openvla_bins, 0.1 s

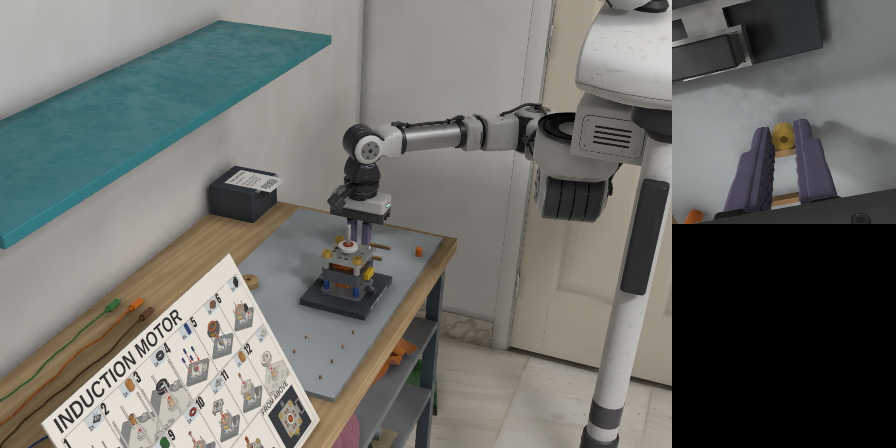R 46 48 1814, -3 89 45, -92 -20 33, 16. Base. Camera 1733, 2 -89 -46

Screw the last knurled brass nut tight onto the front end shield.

129 119 119 128 125 126 17 128 128 128
